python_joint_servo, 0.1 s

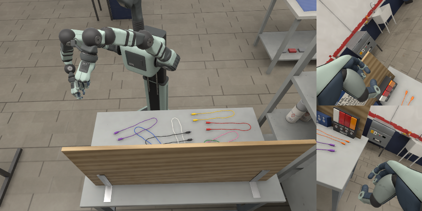R joints 130 17 -45 121 -68 -1 -40, 404 -291 153, -11 41 -90, 97 26 0, 10, tips 14 24 91, 15 55 92, 5 37 63, -9 34 56. L joints 152 -13 7 34 6 -79 24, 584 51 615, 3 -16 -99, -98 -20 0, 10, tips 15 -24 91, 15 -55 92, 5 -36 62, -9 -34 56. Torso joints 824. Base. Camera 944 597 1247, -51 -29 -81, -45 89 -3
right.servo_j([2.260, 0.299, -0.777, 2.111, -1.180, -0.023, -0.690])
right.gripper.move(0.010)
right.move_thumb(0.014, 0.024, 0.091)
right.move_index(0.015, 0.055, 0.092)
right.move_middle(0.005, 0.037, 0.063)
right.move_ring(-0.009, 0.034, 0.056)
left.servo_j([2.649, -0.224, 0.127, 0.599, 0.104, -1.371, 0.413])
left.gripper.move(0.010)
left.move_thumb(0.015, -0.024, 0.091)
left.move_index(0.015, -0.055, 0.092)
left.move_middle(0.005, -0.036, 0.062)
left.move_ring(-0.009, -0.034, 0.056)
torso.move(0.824)
base.move(0.000, 0.000, 0.000)

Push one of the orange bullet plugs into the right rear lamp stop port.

right.servo_j([2.263, 0.297, -0.778, 2.117, -1.180, -0.021, -0.694])
right.move_thumb(0.014, 0.023, 0.090)
right.move_middle(0.005, 0.036, 0.063)
left.servo_j([2.658, -0.221, 0.130, 0.613, 0.105, -1.365, 0.412])
left.move_thumb(0.014, -0.023, 0.090)
left.move_index(0.015, -0.055, 0.091)
left.move_middle(0.005, -0.036, 0.063)
base.move(0.024, -0.024, -0.020)
